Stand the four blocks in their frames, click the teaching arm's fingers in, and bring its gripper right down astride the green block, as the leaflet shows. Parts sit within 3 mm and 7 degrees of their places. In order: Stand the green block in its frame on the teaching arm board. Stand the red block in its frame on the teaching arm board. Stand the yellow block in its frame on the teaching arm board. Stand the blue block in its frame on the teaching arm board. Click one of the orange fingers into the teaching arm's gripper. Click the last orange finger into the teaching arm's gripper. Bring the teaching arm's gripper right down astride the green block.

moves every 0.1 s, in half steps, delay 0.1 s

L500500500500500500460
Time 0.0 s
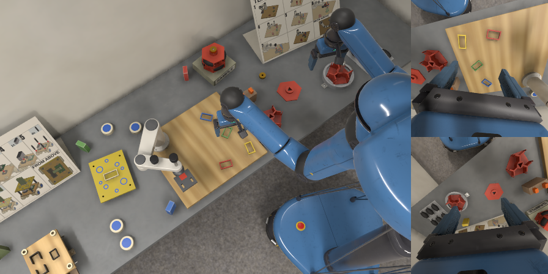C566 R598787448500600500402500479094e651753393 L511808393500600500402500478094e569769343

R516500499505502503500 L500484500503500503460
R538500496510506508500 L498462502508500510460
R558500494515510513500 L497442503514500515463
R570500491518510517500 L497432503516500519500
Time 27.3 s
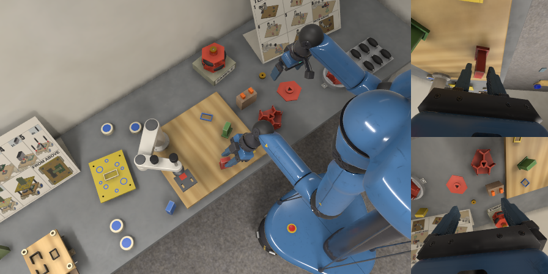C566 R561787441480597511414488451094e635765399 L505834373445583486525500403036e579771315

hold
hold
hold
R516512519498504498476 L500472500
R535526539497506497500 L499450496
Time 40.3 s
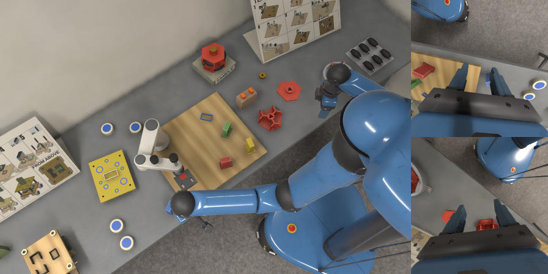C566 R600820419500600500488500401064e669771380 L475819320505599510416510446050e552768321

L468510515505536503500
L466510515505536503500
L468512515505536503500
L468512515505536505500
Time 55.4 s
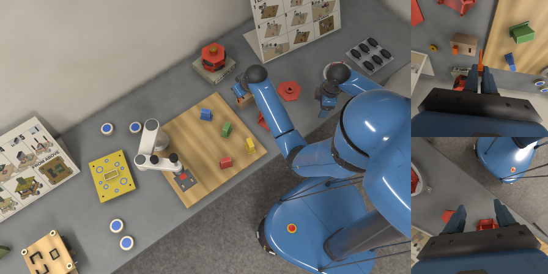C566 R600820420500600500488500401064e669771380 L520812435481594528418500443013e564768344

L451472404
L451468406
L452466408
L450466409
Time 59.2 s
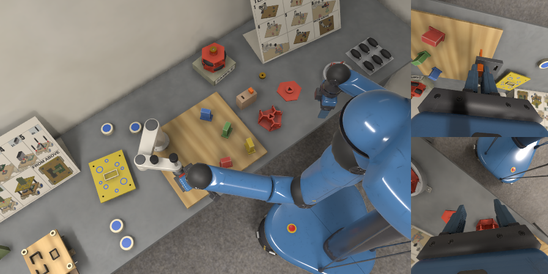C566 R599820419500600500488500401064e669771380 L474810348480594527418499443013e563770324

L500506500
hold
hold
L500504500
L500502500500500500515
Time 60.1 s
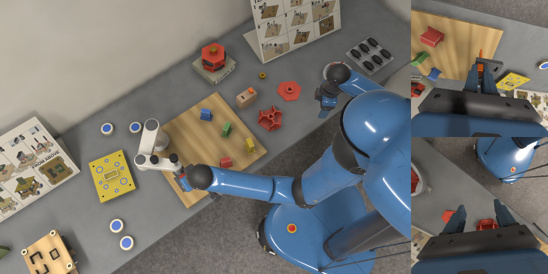C566 R600820419500600500488500401064e669771380 L474810348480594527418499443017e564770324

hold
hold
hold
L500474502
L503452505500500500504
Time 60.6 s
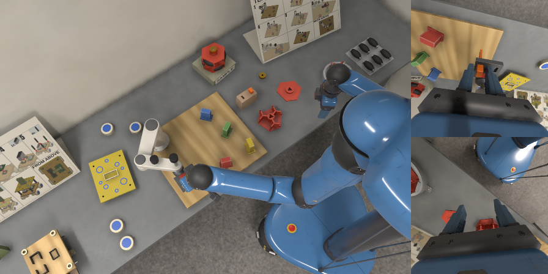C566 R599820419500600500488500401064e669771380 L474810348480594527418499443028e564770324

L516456525
L529466551
L542466573
L549464586
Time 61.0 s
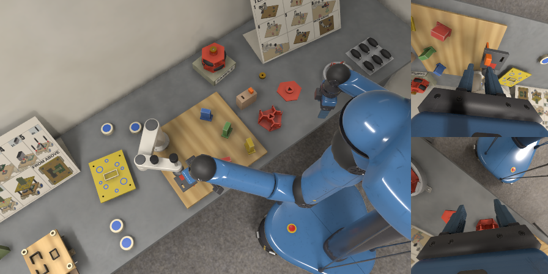C566 R599820419500600500488500401064e669771380 L477801354480594527418499443032e564771324

L555474593
L555488595
L553504595
L553520593
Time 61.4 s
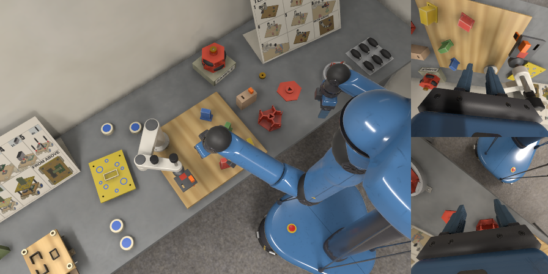C566 R600820419500600500488500401064e669771380 L489796374479594527418499442032e567771326

L552534591
L552540591
L552542589
L552542589
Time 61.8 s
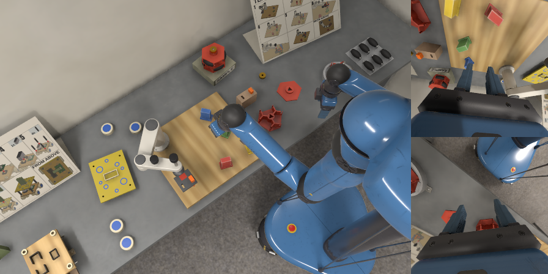C566 R599820419500600500488500401064e669771380 L501802394479594527418499442032e569771327

L552542589
L550542589
L552540589502500498500
L552538591
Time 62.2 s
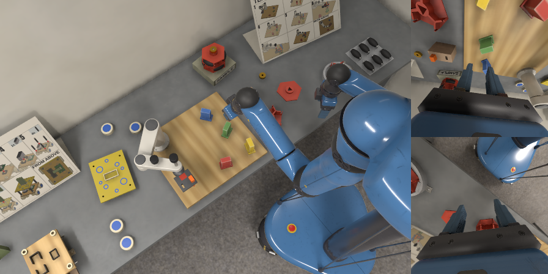C566 R599820419500600500488500401064e669771380 L512812414479594527418499442032e567770333

L553534593
L552532591
L550528589502500500500
L547524584
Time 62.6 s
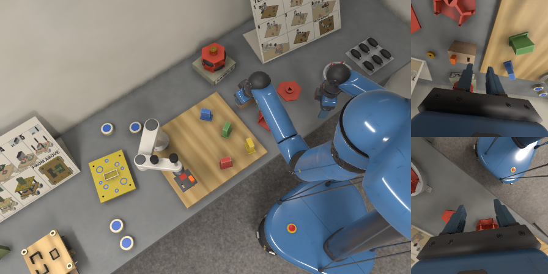C566 R599820419500600500488500401064e669771380 L522818432480594527418499442032e565768344

L537518566
L526512546
L513506522
hold
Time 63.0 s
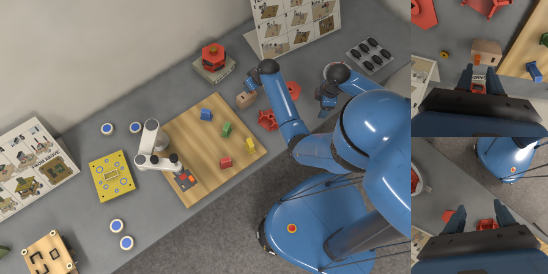C566 R599820420500600500488500401064e669771380 L532824449480594527418499442032e565764356

hold
hold
L500500500
hold
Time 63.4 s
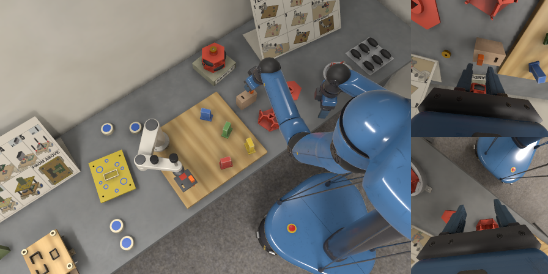C566 R599820419500600500488500401064e669771380 L533824450480594528418500442032e565764356

hold
hold
L502518498502502500500
L503536497
L502538498
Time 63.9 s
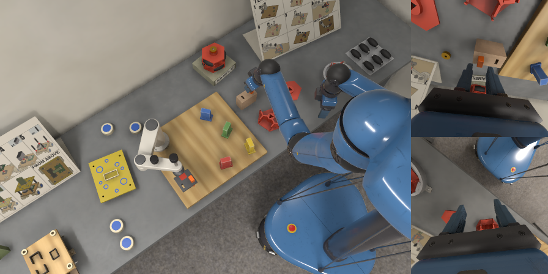C566 R599820419500600500488500401064e669771380 L533827449481594528418500443032e565764356

L500530502
L500518502
hold
hold
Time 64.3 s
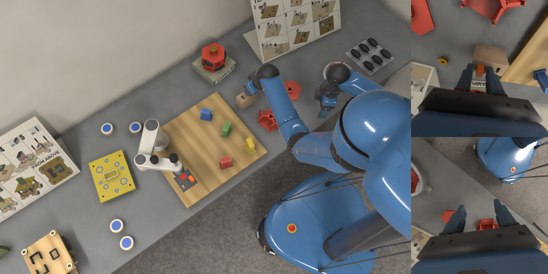C566 R599820419500600500488500401064e669771380 L533832450481594529418500443032e565764357

hold
L500498498500500500468
hold
hold
hold
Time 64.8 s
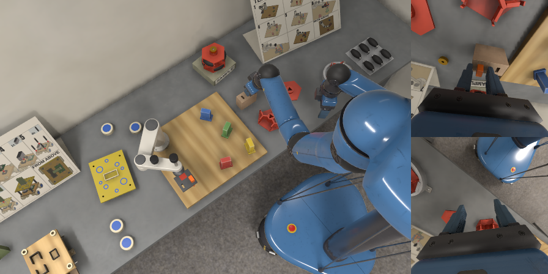C566 R599820419500600500488500401064e669771380 L533832449481594529418500443028e565764357

hold
hold
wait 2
L500464500
L500428500
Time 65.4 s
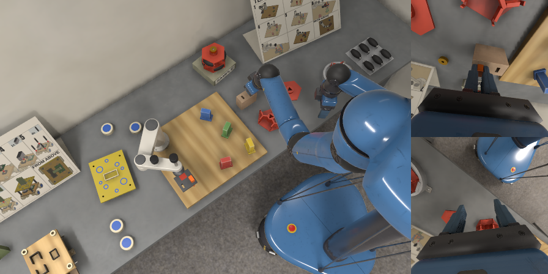C566 R599820419500600500488500401064e669771380 L533832449481594529418500443013e565764357

L502418500
L499424494
L486446474
L470466453
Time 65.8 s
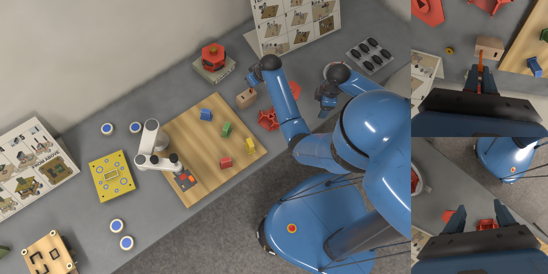C566 R599820419500600500488500401064e669771380 L533818449480594529418500443013e565765355

L457470434
L450466421
L451464414
L454464412
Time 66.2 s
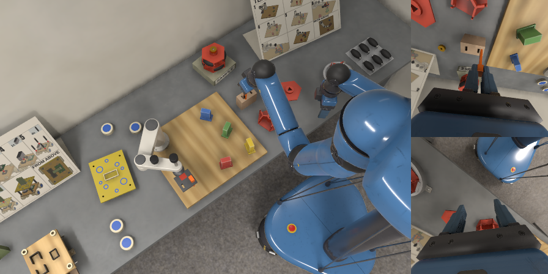C566 R599820420500600500488500401064e669771380 L526809438481594529418501443013e565768346

L462466410
L466466409
L472466406
L475466403
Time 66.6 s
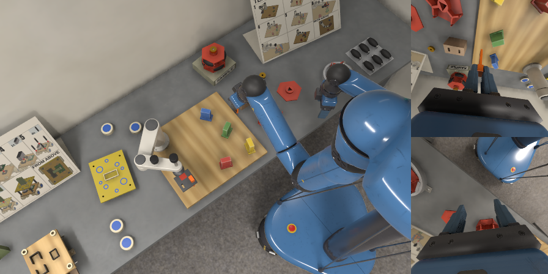C566 R599820419500600500488500401064e669771380 L516800416481594529418501443013e567770334

L477468403
L479468402
L477468405
L474470405
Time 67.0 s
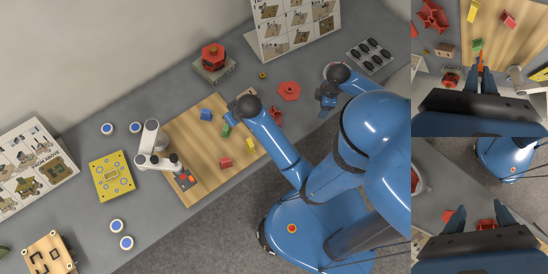C566 R599820419500600500488500401064e669771380 L511792394481594529418501443013e572771325

L464474408
L452478410
L439484417
L428492421
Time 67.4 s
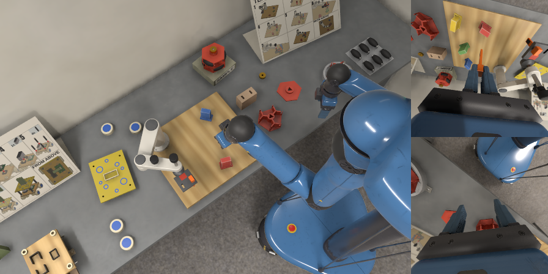C566 R600820419500600500488500401064e669771380 L504787376481594529418501443013e574771322

L421498429
L416498434498498502500
L416500434
L417504436
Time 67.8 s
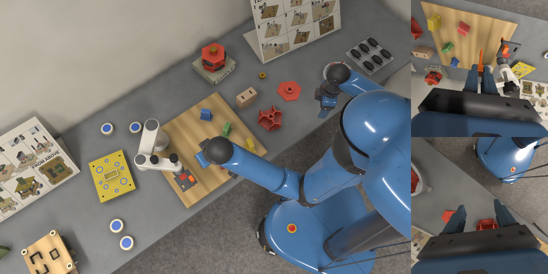C566 R599820419500600500488500401064e669771380 L486785358481594529418501443013e565771325

L421514439
L429524446
L451530463
L475532481
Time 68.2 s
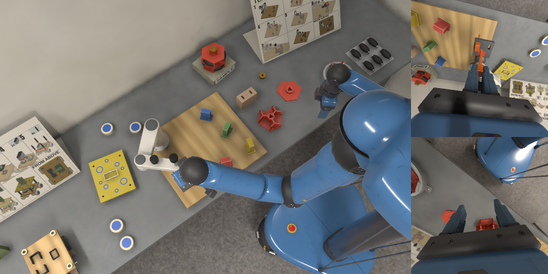C566 R599820419500600500488500401064e669771380 L470788345480594529418501443013e553768324

L490520494
hold
hold
hold
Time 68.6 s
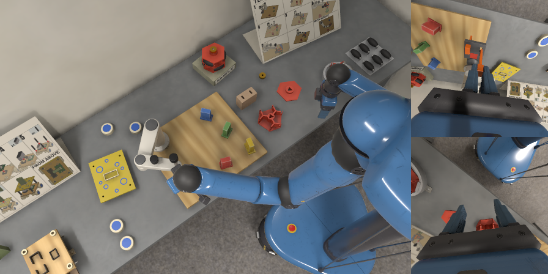C566 R599820419500600500488500401064e669771380 L466792342480594529418500443013e552768323

hold
hold
hold
hold
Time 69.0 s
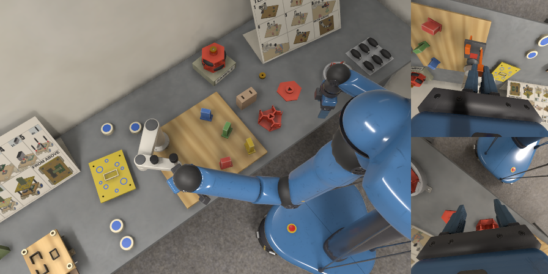C566 R599820419500600500488500401064e669771380 L466792342480594529418500443013e552768323

L500504502
L500510502
L500512500
L500510500
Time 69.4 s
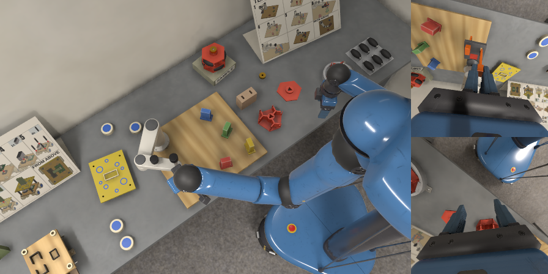C566 R599820419500600500488500401064e669771380 L466794343480594529418500443013e552768323

L500508500
L500508500
hold
hold
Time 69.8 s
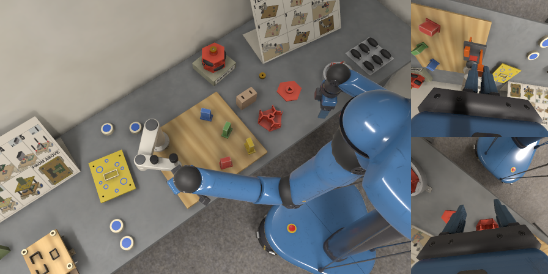C566 R599820419500600500488500401064e669771380 L466796343480594529418500443013e553769323

L502500500
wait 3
L500526500
L500554500500502498500
L500560500
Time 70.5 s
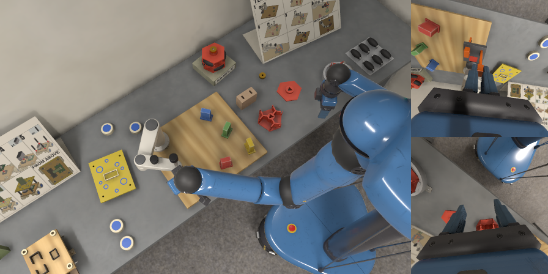C566 R599820419500600500488500401064e669771380 L466797343480594529418500443013e554769323

L500552498
L500536498
L502522500
L502510500
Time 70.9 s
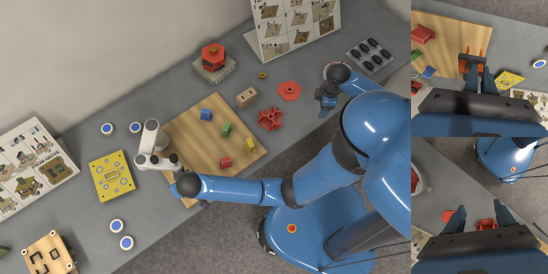C566 R599820419500600500488500401064e669771380 L466810342481594529418501443013e556769323

hold
hold
hold
L500504500500500500500
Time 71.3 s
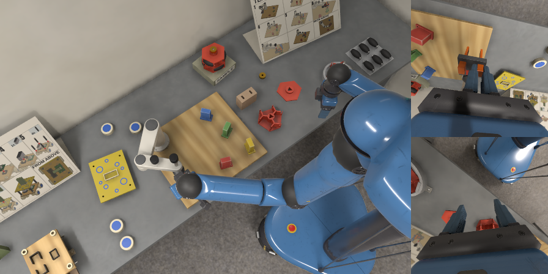C566 R600820419500600500488500401064e669771380 L466810343480594529418500443013e556769323

L500502500500500500515
hold
hold
hold
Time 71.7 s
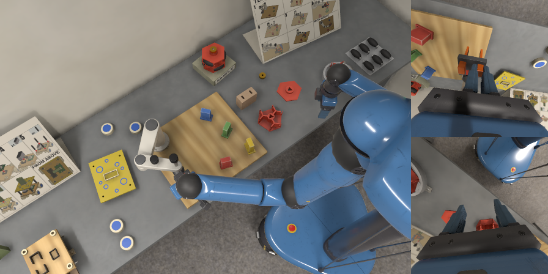C566 R600820419500600500488500401064e669771380 L466810342480594529418500443017e556769323

hold
hold
L502474500
L502454500500500500540
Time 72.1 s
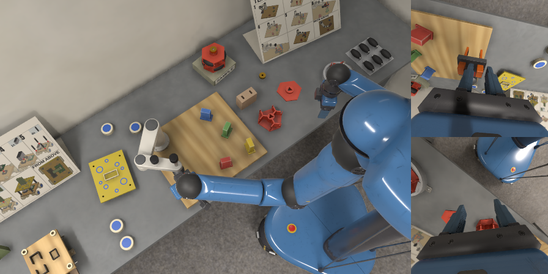C566 R599820419500600500488500401064e669771380 L466810343481594529418500443028e556769323

L507462505500500500540
L513482512500498500540
L517500515498498498540
L517512513498500498535
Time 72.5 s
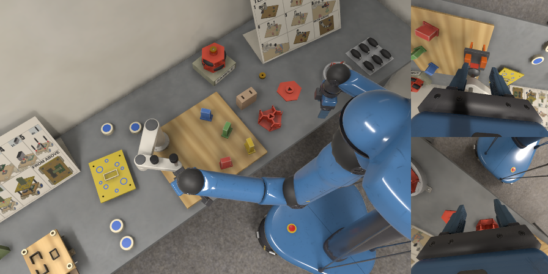C566 R599820419500600500488500401064e669771380 L468803344480594529418500443049e557769323

L510512508500500500500
hold
hold
hold
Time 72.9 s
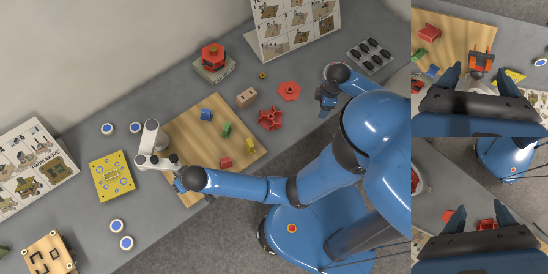C566 R599820419500600500488500401064e669771380 L470805346480594528418500442084e559770324

hold
L502524500
L502546500
L502548500
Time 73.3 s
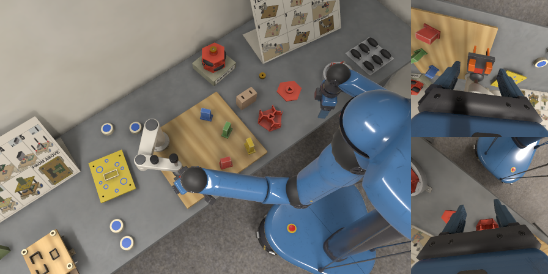C566 R599820419500600500488500401064e669771380 L470809345481594528418500442084e559770324

L500538500
L500522500
hold
hold
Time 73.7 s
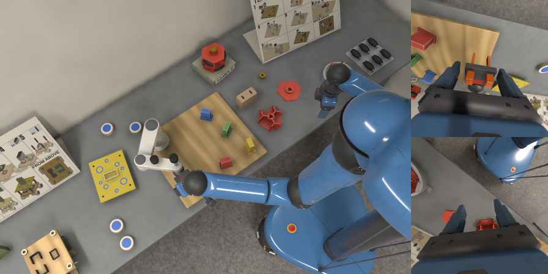C566 R599820419500600500488500401064e669771380 L470816346480594528418500442084e561770323

hold
L500500500500500500460
L500500500500500500460
L500500500500500500460
hold
L500498500500500500460
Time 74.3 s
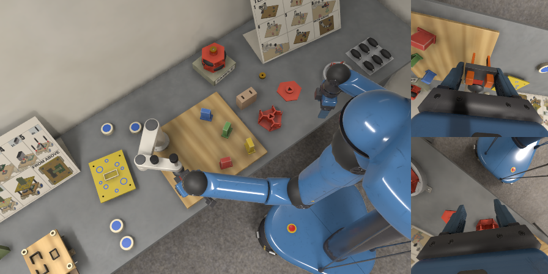C566 R599820419500600500488500401064e669771380 L470816346480594528418500443069e561770323

L500498500500500500490
L500498500500500500490
L500498500500500500490
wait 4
L521498514500488500500
L544498532500476500500
L559498545500470500500
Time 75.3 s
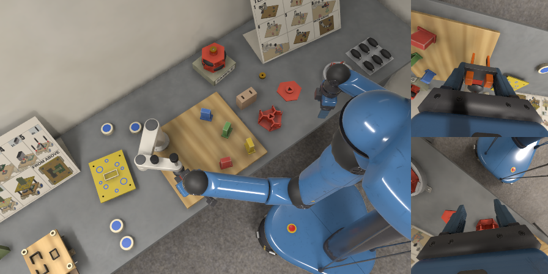C566 R599820419500600500488500401064e669771380 L472816347479594527421500439062e563770324

L563498554500466500500
L560498561500464502500
L555498564500464502500
L547500568500464502500
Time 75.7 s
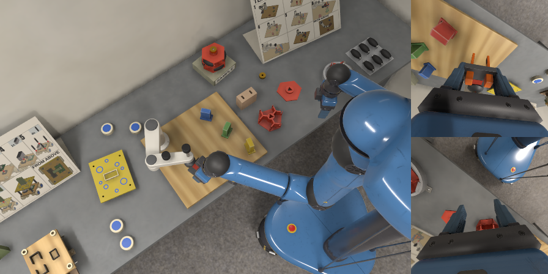C566 R600820419500600500488500401064e669771380 L485816358473594521439500421062e576771322

L544500570500464500500
L538500574500464500500
L533500577500462500500
L527500580500462500500
